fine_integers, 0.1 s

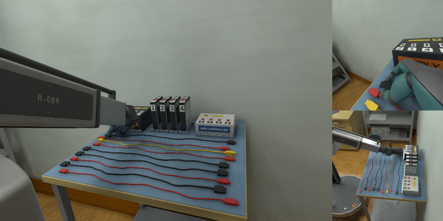R 698 247 14, -14 72 -68, 98 19 0, 4, tips 15 30 122, 15 65 123, 7 33 77, -8 29 69, -17 31 61. Base. Camera 1 -329 386, 88 35 -31, 34 -94 -9
69846,24655,1391,-15487,-18640,-6692,424,1489,2993,12191,1534,6486,12258,673,3348,7671,-779,2940,6881,-1703,3123,6124,0,0,0

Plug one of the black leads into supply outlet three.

69849,24655,1378,-15487,-18640,-6696,1131,1489,2339,12191,1534,7139,12258,673,3548,8085,-834,2940,7394,-1757,3220,6682,16,-3,2
